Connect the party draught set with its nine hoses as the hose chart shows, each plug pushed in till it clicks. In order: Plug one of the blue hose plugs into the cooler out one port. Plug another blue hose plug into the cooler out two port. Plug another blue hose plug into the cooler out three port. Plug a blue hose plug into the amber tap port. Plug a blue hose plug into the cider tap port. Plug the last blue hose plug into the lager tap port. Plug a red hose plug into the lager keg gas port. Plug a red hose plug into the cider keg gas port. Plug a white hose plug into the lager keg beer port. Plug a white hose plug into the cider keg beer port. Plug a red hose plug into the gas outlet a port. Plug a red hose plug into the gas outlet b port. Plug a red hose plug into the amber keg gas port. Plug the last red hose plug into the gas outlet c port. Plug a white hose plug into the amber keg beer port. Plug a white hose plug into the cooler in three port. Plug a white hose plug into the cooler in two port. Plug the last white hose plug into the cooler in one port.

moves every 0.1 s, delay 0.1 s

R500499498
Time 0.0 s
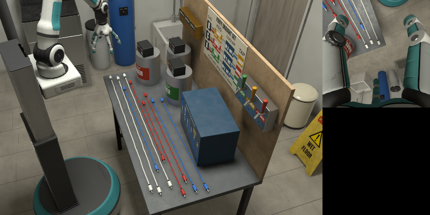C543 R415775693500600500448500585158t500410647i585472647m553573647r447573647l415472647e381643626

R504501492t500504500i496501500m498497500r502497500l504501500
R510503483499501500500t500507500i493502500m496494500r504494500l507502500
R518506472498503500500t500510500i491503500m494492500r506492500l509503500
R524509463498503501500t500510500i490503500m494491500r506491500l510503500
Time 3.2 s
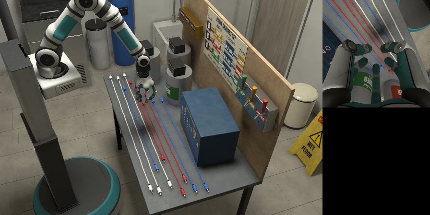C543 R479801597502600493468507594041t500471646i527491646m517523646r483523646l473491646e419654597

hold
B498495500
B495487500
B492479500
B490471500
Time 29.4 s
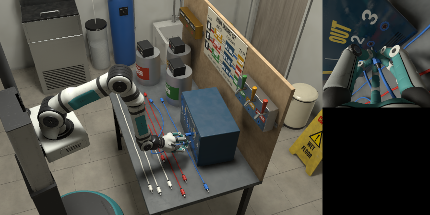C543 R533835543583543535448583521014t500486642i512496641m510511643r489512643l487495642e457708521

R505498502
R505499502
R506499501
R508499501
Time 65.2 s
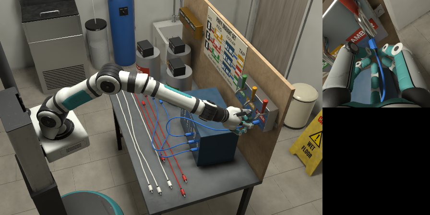C543 R595762510580555526448584483026t500480643i519494643m514515643r485515643l481493643e450698508

R450485496498499505500t500493503i506498503m502506503r499506503
R445497505497497507500l496499502
R445510516495494509500i503499501l497499501
R449517526494492510500
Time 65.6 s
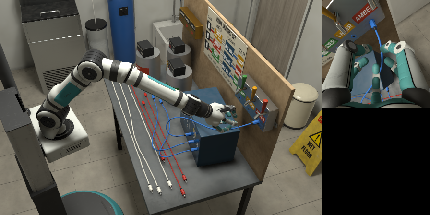C543 R573759510575561525443579478040t500472646i526492646m517522646r483522647l474492646e435683509

R452519532494491509500t500499500m500501500r500501500
R453520535494490509500
R454520536494488509500
R456520538494487508500
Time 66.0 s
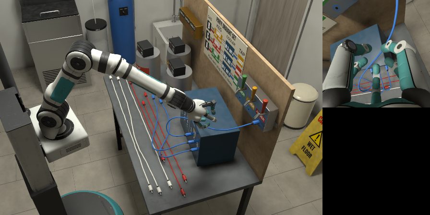C543 R553767524562573529437568463041t500471646i528491646m517523646r483523647l472491646e424675513

R457520539493487508500
R457520539493486508500
R456520538493485507500
R457520538493485507500
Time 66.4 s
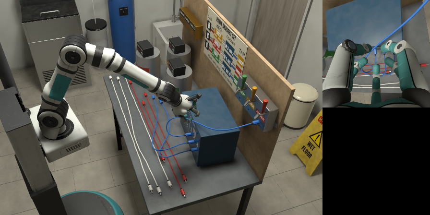C543 R534777542547582532440557444041t500471646i528491646m517523646r483523647l472491646e418672518

R458519538492484507500
R458521538492483506500
R459522538492482506500
R461524538492482506500
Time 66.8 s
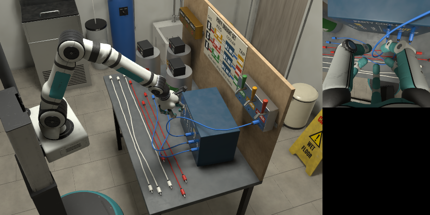C543 R515787559532590531452543424041t500471646i528491646m517523646r483523647l472491646e414670523

R462526539492482506500
R464529539492481505500
R466530539492481505500
R468532539492481505500
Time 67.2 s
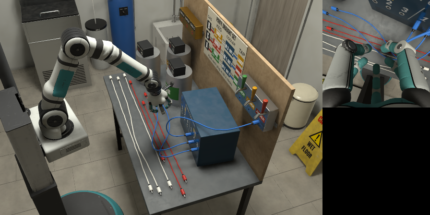C543 R498799576516595525473529408041t500471646i528491646m517523646r483523647l472491646e416672531

R470533540492481504500
R471535539492481504500
R473535538493482503500
R477533534494485503500
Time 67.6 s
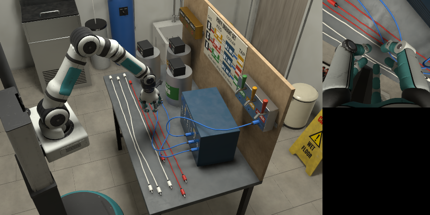C543 R485815594504599515499515401041t500471646i528491646m517523646r483523647l472491646e422679543

R480530530495487502500
R483525524496489501500
R487519519497491501500
R493510510499495500500
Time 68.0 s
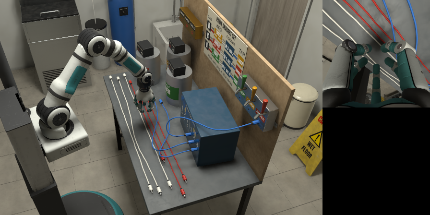C543 R477828607499600507518507402041t500471646i528491646m517523646r483523647l472491646e426688557

hold
hold
hold
B500501500
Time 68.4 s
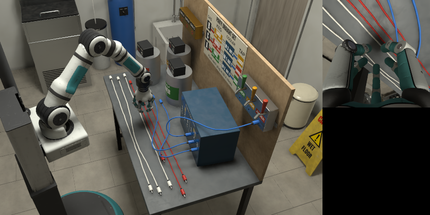C543 R476829608499600507520507402041t500471646i528491646m517523646r483523647l472491646e427690559

B503507500
B508518500
B514531500
B519542500
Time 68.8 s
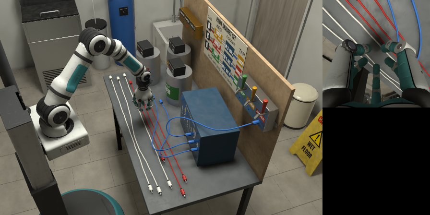C543 R475829613499600507520507402041t500471646i528491646m517523646r483523647l472491646e426690563

B523550500
B525553501
B524554501
B523551500
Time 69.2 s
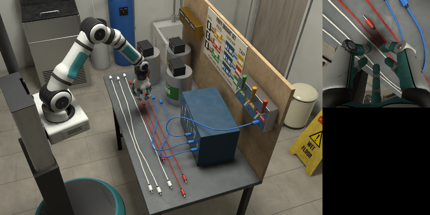C543 R472830638499600507520507402041t500471646i528491646m517523646r483523647l472491646e424690586

B520545500
B516536500
R500499497 B511525500
B506512500
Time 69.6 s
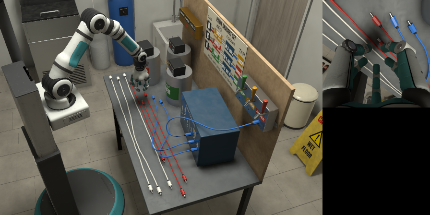C543 R469829658499600506520506402041t500471646i528491646m517523646r483523647l472491646e420689607

hold
hold
hold
hold
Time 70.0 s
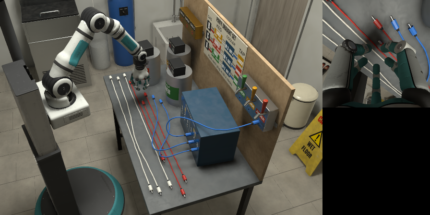C543 R469829659499600507520507402041t500471646i528491646m517523646r483523647l472491646e420689610

hold
hold
hold
R511500502501500499500
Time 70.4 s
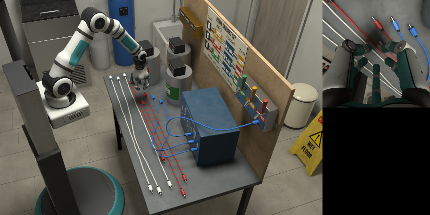C543 R469829660499600507520507402041t500471646i528491646m517523646r483523647l472491646e420690611

R524503506501501499500
R534508509502501499500
R538514510502501499500
R531523509500500499500
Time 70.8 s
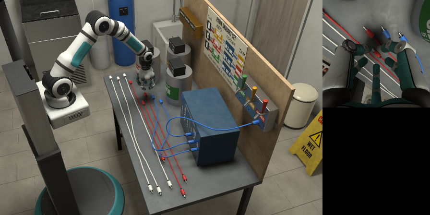C543 R481832663500600509520508402041t500471646i528491646m517523646r483523647l472491646e425695612

R520530505499499500500
R510529502499499501500
R503523500
R499512499500500500500
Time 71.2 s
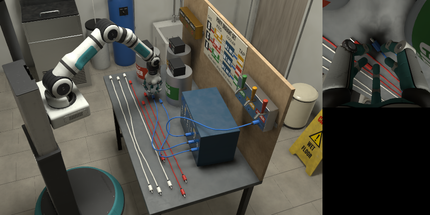C543 R489845666499600507520507402041t500471646i528491646m517523646r483523647l472491646e433708617

R499503499
hold
hold
R500511500500500501500
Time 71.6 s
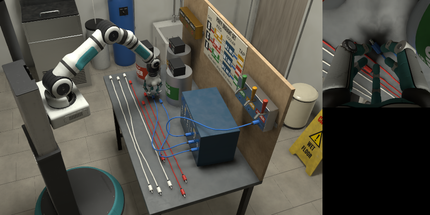C543 R488847666499600507520507402041t500471646i528491646m517523646r483523647l472491646e434710617

R501522501
R501522500
R500515500t500501500i499500500m499499500r501498500l501500500
R499510500t500504500i496501500m498496500r503496500l504501500
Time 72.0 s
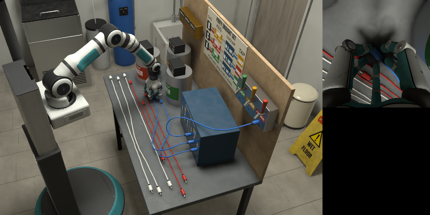C543 R489855666498600506520507402041t500471646i528491646m517523646r483523647l472491646e437716619

R499508501501500500500
R499504501502500500500t500499500i496502500m498497500l504501500
R500500499503501500500t500501500i498501499r501498499l501501499
R499499497505503501500l501500499
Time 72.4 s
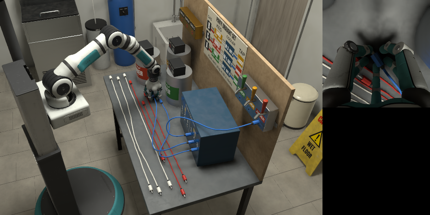C543 R489858667498600508520509402034t500474646i524492647m515520646r486520647l476492646e438718620

R499498497508505501500
R498497497512505502500
R498497496515505502500r501499500
R499496495517504501500
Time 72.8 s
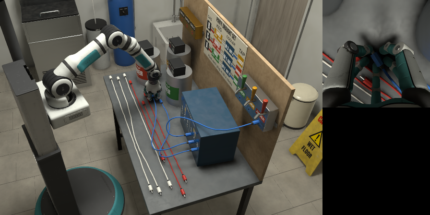C543 R488857667497597523513523404033t500475646i523493646m514519646r486519646l477492646e439716617

R499496495517503501500
R500496495517502501500
R500496495517500501500
R500496495517499501500
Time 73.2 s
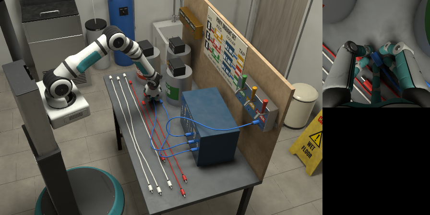C543 R488856666497589546509546412032t500475646i523493646m515519646r486518646l477492646e442714610

R500496495518500500500
R500496495518500500500
R500496496517499500500
R500497496517499501500
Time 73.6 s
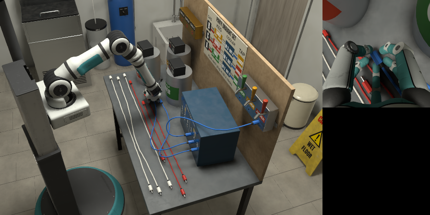C543 R488854665496574567509567427032t500475646i523493646m514519646r487518646l477492646e447717603

R500497495516500502500
R500497496510500501500
hold
hold
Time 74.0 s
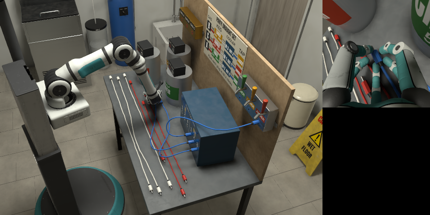C543 R488853664495561579509580440032t500475646i523493646m514519646r487518646l477492646e451722599

hold
hold
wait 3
Rt500507497i491503496m494492495r506492495l509503496
Rt500516492i478507488m486481487r514482487l521507488
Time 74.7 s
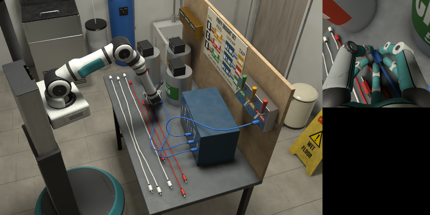C543 R488853664495561579509579440032t500475646i523493646m514519646r487518646l477492645e451722599

R499498499t500524485i468510478m480473476r520473476l531511478
R499496500t500524484i470510476m480474474r520474474l530510476
R499494500t500516490i477508483m486482484r515481483l522508484
R499491499t500512493i482507488m489487490r512486489l517506489
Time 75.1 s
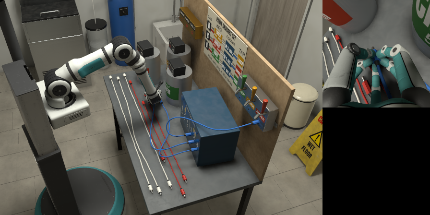C543 R488852664495561579509580440012t500484642i513495641m509510641r492510641l487495641e451722599

R500481497500501500500i482507487r512486488
R500469494500502500500l518506488
R500460483499505500500r512485487
R500456472499509501500
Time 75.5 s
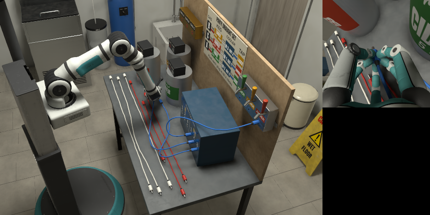C543 R488842662497561579507579440013t500484643i514495642m509511642r492510642l487495641e449715597

R500455462499512502500t500514492i479507485m487485487r513484486l520507486
R500456456498513503500t500516489i476508481m485482484r515481482l523508482
R502458453498514503500t500519486i473509477m483479480r517478478l526509478
R504461452498515502500t500520485i472510475m483478478r518477476l528509476
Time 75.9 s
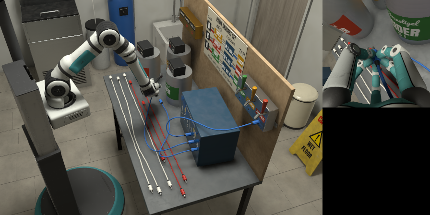C543 R489823645510563577493578438013t500484643i514495641m509511641r492510642l487495641e439695587

R508462452499516501500t500520486m483478479r518477477
R513463452499517499500
R518465453499517498500i472509476
R522466454500517498500
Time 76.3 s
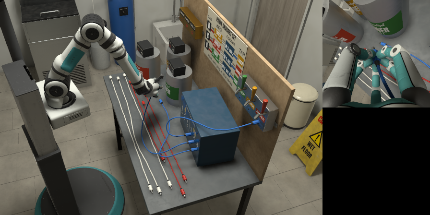C543 R493807624529564571478577440012t500484642i513496641m509511641r492510641l487496641e425680575

R527467455500517498500
R530469455500517497500
R533470457500516496500
R535471459500515496500
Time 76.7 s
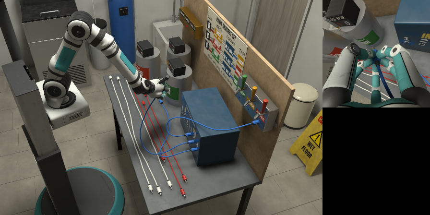C543 R506793604548562562466578448012t500484642i513496641m509511641r492510641l487496641e415674568

R536472460500515496500
R537473459500515496500
R537473459501514496500
R537473460501513496500
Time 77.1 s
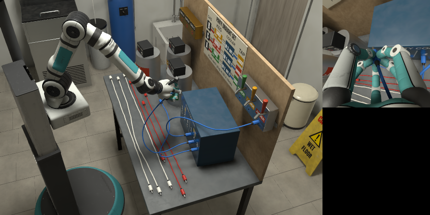C543 R523781586564559550460581457012t500484642i513496641m509511641r492510641l487496641e411672564

R537473460501513495500t500519487i471510475m483479480r518478478l528508476
R537473460502513495500
R538474460502513495500
R540476460502512495500
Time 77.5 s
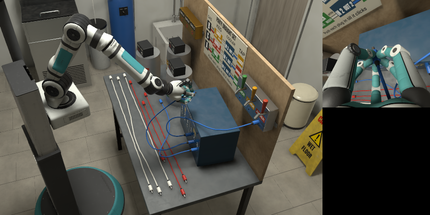C543 R540769568576553538458584467012t500484642i513496641m508511641r492510641l487495641e413673561

R542479463502511495500
R545485465502510495500
R548497475502507496500l529509475
R549509486502505497500
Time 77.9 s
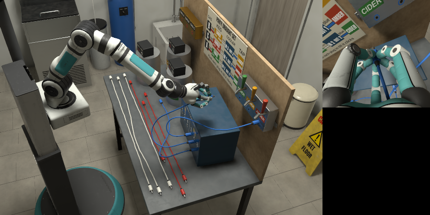C543 R560762551584546527459588476012t500484642i513496641m508511641r492510641l487495641e421678557

R545512497502503497500
R539509505501502497500
R531504509501501497500
R523500509501500497500
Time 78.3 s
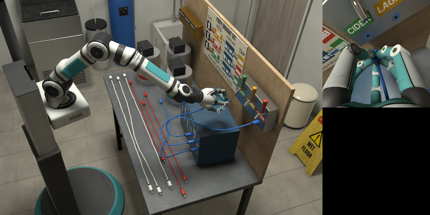C543 R579766550587543525461590480012t500484642i513496641m508511641r492510641l487496641e435690554

R512499506
hold
Ri471510474m483480481l529509474
hold
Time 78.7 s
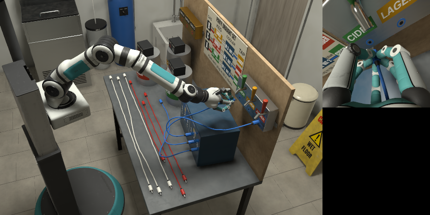C543 R584767552588541525463591481012t500484642i513496641m508511641r492510641l487496641e440695555

R498498501500500499500
hold
hold
R499499500
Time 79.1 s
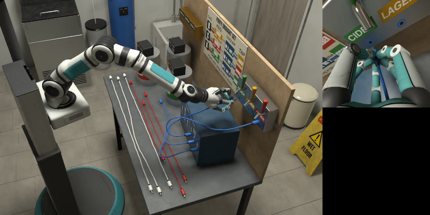C543 R584766552588540525464591481012t500484642i513496641m508511641r492510641l487496641e440695555

hold
hold
R500498502502501498500
R502498503505502497500
R503499504506502496500
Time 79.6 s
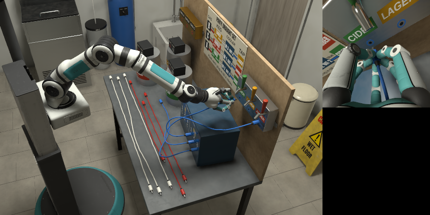C543 R585766552589539525465592482012t500484642i513496641m508511641r492510641l487496641e440695555

R504499504506501496500
R504499503504501498500
R504498502
R504498503500500499500m484480482r518479479l530509473
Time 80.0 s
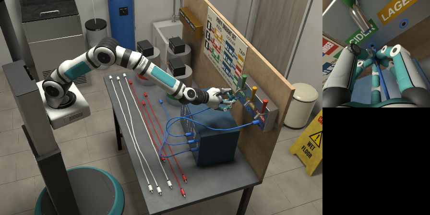C543 R587766553591533526468594490012t500484642i513496641m508511641r492510641l487496641e442697555

R505499503
R508499503
R510499504
R512499505
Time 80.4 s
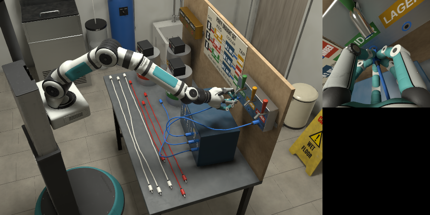C543 R590766554591532526469595490012t500485642i514496641m509511641r492511641l487496641e444699555

R512499504
R512500504t500519486i472508477m482476476r518476476l527508478
R508500503
R504500502
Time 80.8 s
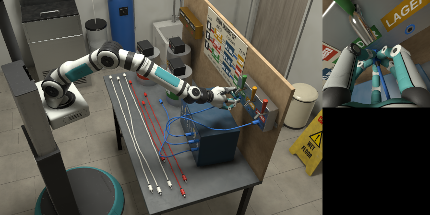C543 R592766555591532526469595490012t500485642i513497641m508511641r492511641l487496640e445702555

R500499500
R498499500
R496499499
hold
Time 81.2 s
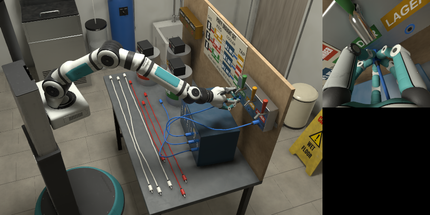C543 R592766555591532526469595490012t500485642i513496641m509511641r492510641l487496641e445701555

hold
R498498500t500515490i478507484m486482484r514481483l521507484
Rt500505497i492503495m495493495r505493495l508503495
R497498500t500499500i499500500m500499500r501500500l500500501
R495498499i501500500m500501500r500501500l499500500
R491499498
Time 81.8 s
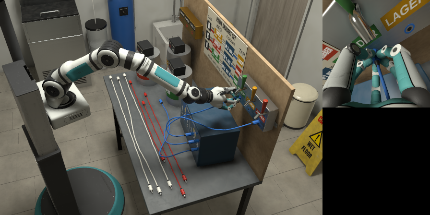C543 R592766555591532526469595490015t500483643i514495642m509511642r491511642l486495642e445701555

R487499496t500500499i500500499m500500499r500500499l500500499
R483497495t500498499i502500499m501502499r499502499l498500499
R481495495t500499499i500500499m501500500r499500500l500500499
R482489497t500494502i506498502m504506502r495507502l494498502
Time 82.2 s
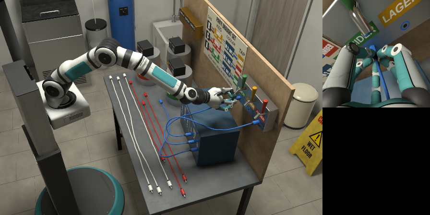C543 R587766553591532526469595490016t500482642i516495641m510512642r491512642l485495641e442697555

R482483498t500488504i512496504m508511504r492511504l488496504
R475476499498499500500t500484504i517494505m510515504r490515504l483494505
R468472501497497500500t500483503i517494503m510515503r490515503l482494503
R465476508496495502500t500484502i516495502m510514502r490514502l484495502
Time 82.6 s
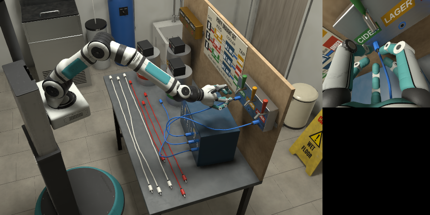C543 R579760552591532526469595489039t500471645i526492645m516522645r484521645l475492644e434689555

R465486515494493503500t500486501i514495501m509512501r491513501l485495501
R465498523494492505500t500487500i513496500m508511500r492512500l487496500
R464509527494491507500t500488500i513496500m508511500r492511500l487496500
R464516528493490508500t500488500i512496500m507511500r493510500l488496500
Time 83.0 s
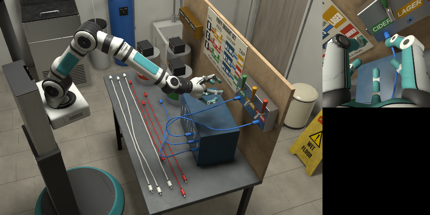C543 R564754558587538531467592479076t500453647i543486647m527537647r473537647l457486646e423679558

R464520528493489508500t500488500i512496500m507510500r493510500l488496500
R464522527493488508500t500488500i512496500m507510500r493510500l488496500
R464523526493488508500t500489500i512496500m507510500r493510500l488496500
R465522526492488508500t500489500i512496500m507510500r493510500l488496500
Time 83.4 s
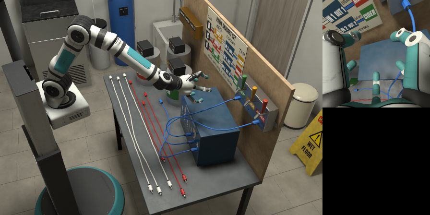C543 R548762571576551539461585464105t500438647i557481647m535549647r465549647l443481646e416675561

R465523526492487508500t500489500i512496500m507510500r493510500l489496500
R465523526492487508500t500488500i511496500m507510500r493510500l489496500
R465523526491486508500t500487500i511496500m507510500r493510500l489496500
R466522525491486508500t500489500i511497500m507509500r493509500l489497500
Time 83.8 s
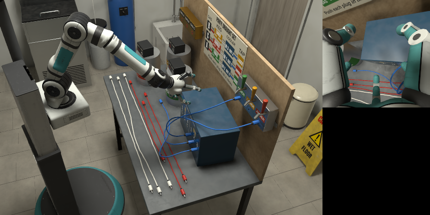C543 R533773583562564545460575447134t500424647i571477647m544560647r456561647l429477647e412673564

R466522525491485507500t500493500i509497500m506508500r494508500l491497500
R467522524491485507500t500496500
R468520523492485507500
R469520523492485506500l499500500
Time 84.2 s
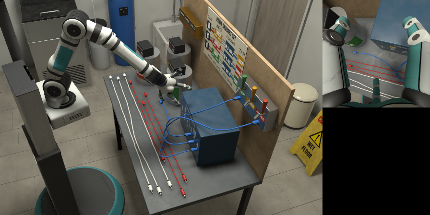C543 R518784594544577547467562429158t500412647i583473647m552571647r448571647l417473647e411672567

R470520523491485505500
R470520522491485505500
R471519521491485505500
R472518521492485505500
